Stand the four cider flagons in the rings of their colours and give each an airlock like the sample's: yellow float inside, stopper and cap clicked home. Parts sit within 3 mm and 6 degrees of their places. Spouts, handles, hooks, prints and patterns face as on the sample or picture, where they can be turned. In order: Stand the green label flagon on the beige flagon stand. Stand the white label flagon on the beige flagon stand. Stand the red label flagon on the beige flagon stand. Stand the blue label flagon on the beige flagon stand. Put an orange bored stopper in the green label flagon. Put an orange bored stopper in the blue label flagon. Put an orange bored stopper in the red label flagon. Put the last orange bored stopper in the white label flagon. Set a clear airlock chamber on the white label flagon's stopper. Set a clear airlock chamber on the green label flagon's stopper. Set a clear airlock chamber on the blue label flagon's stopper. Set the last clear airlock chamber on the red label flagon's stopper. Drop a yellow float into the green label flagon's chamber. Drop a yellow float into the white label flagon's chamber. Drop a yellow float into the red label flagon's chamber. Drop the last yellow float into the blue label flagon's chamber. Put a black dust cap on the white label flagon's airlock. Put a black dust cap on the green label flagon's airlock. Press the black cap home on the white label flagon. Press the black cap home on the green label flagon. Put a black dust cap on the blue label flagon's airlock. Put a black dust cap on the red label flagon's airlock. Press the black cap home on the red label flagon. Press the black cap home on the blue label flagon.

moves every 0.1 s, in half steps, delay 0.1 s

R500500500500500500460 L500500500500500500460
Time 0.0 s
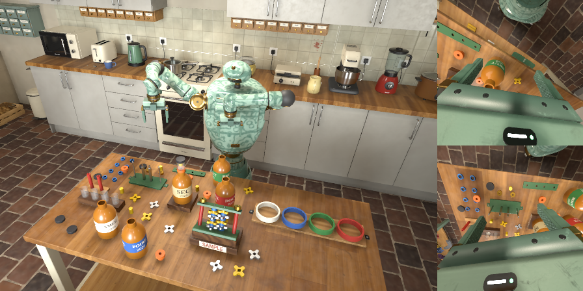C534 R417697603500600499600500506110e409645677 L518719606500600499600500506110e590659605

R494502499502492500460 L506500499502494500460
R484504498502482500460 L514500498502482500463
R471510494504468501482 L523502495504466501500
R457516491508452501500 L533504495508454501500
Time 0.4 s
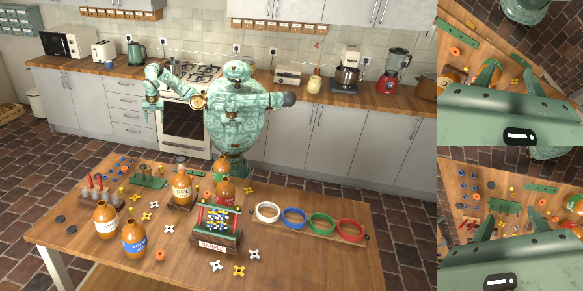C534 R414697603500600500599500516062e408647676 L520719605500600500599500516061e592659605

R449520488510444503500 L539504494510446501500
R446522486509438505500 L544504492512438504500
R444520485509436507500 L544504492509438505500
R441522487509436507500e472556471 L544504490509438505500
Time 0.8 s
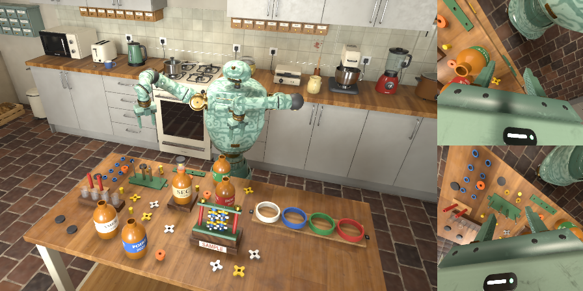C534 R403702600496600506583500556062e402655670 L529720604495600507583500556061e602663604

R440522485507436509500e471562475 L542504490509438507500
R440522483505438509500e475562478 L540504488507438507500
R440520485504438511500e482552483 L542504488505438509500
R440520483504436511500e486550488 L544504488505436509500
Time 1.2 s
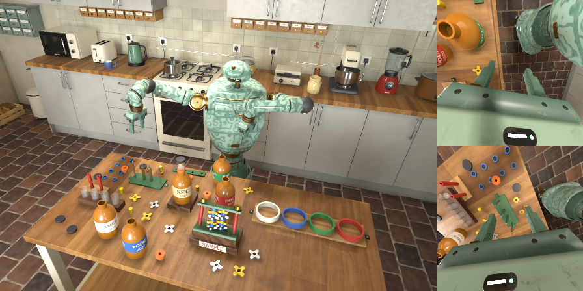C534 R391707597489599507552500585062e396668664 L537721601486599508553500585061e617668606

R440520481502436512500e487550492 L542504488505436509500
R440520483500436512500e488550496 L541504486502438510500
R440520483500436512500e490550499 L543504486500438510500
R440520481500438512500 L543504486499438510500
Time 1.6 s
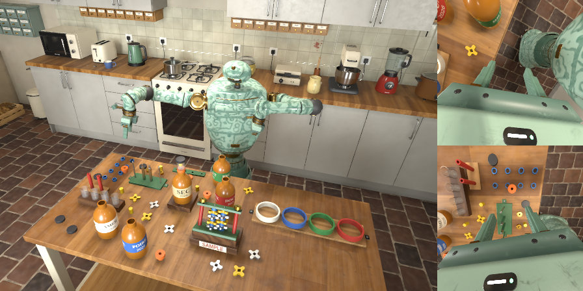C534 R376713593478598500500500600062e393679662 L548722598474597500501500600061e631673611

R442520479498436512500 L545504485497438510500
R442520479496436512500 L545504485497438510500
R442520479494436511500 L543502484497440508500
R442520479493438509500 L541502484497444508500
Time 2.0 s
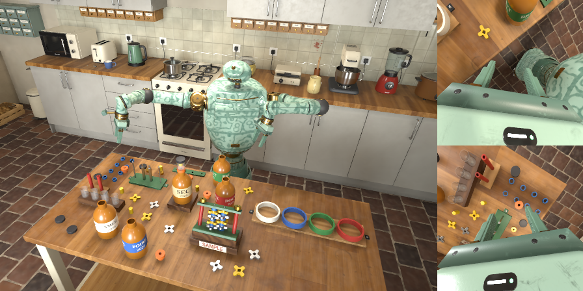C534 R363718588474596487453500588062e392685663 L558723594470594484455500589061e643677620

R444520479493438509500 L534504487495452505500
R448518482491440509500 L526502492495466503500
R458512486491452505500 L515500496498480502500
R469508489493466503500
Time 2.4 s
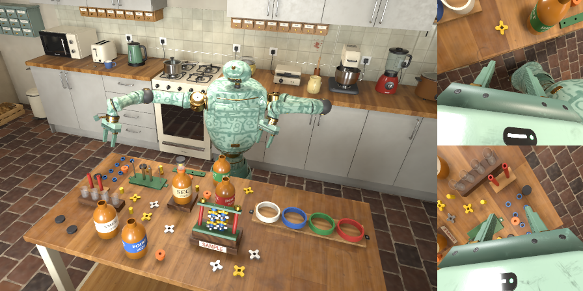C534 R353722584478593472422500562062e392685665 L564723592472592473430500572061e649679625

R483504493495482503500
hold
hold
R500498502500500500500
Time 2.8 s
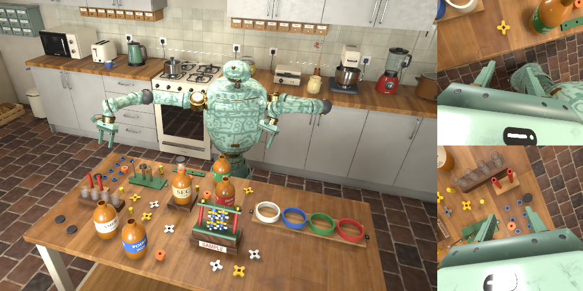C534 R349723582481592466413500549062e392687664 L565724592473592472428500569061e649679625

hold
hold
B500498503
B499492510
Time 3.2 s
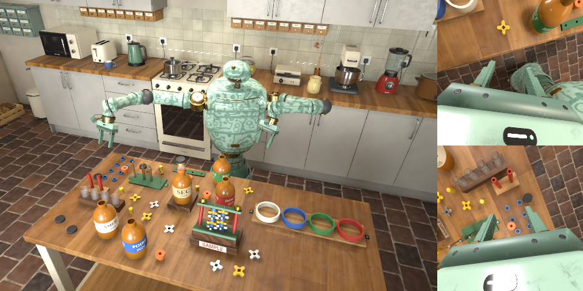C534 R348723582481592466412500548062e392687664 L565724592473592472428500569061e649679625

B498484520
B498477530
B498470538
B498464545
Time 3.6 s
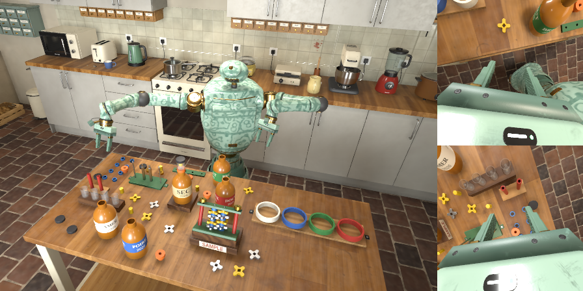C534 R349723570484592465409500542062e387687657 L564723595475592470423500564061e647679633

L500500500 B498460552
B497456557
B497454560
B498453560
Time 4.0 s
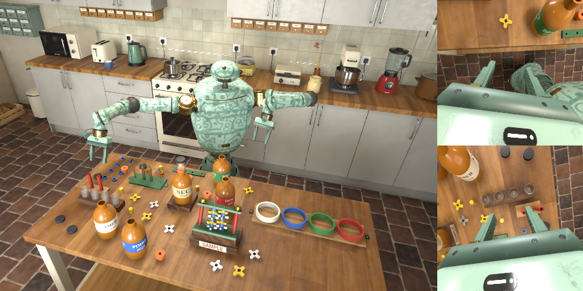C534 R353723541490592463404500527062e377687635 L561724601480592466414500551061e637679651

B498453561
B498455558
B497457555
B497462549
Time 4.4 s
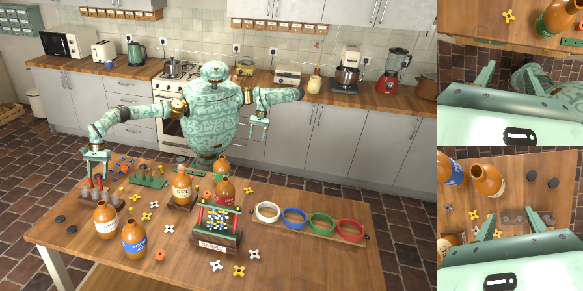C534 R363723511497592462400500508062e370687607 L557724607487592463406500534061e622679671

B498468542
B498474534
B498481525
B499488515
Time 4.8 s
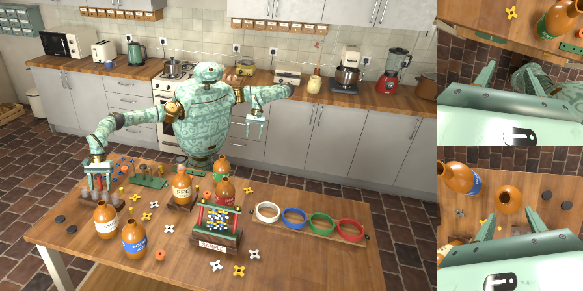C534 R373724492502592462400500496062e368687586 L553724611491592462402500522061e610679683

hold
hold
hold
hold
